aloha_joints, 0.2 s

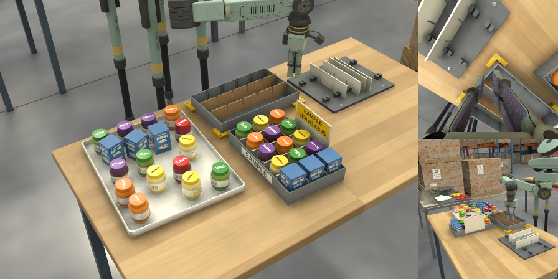R joints 62 110 -83 109 -69 90 27, 678 -36 114, 0 -1 -100, 37 -93 0, 17. Torso joints 603. Base. Camera 1416 -1319 1009, -52 58 -63, 77 64 -4
[1.081, 1.914, -1.446, 1.904, -1.207, 1.579, 0.471, 0.14, 0.603, 0.000, 0.000, 0.000]

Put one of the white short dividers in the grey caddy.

[0.923, 1.898, -1.484, 1.820, -1.237, 1.571, 0.848, 0.14, 0.604, 0.000, 0.000, 0.000]
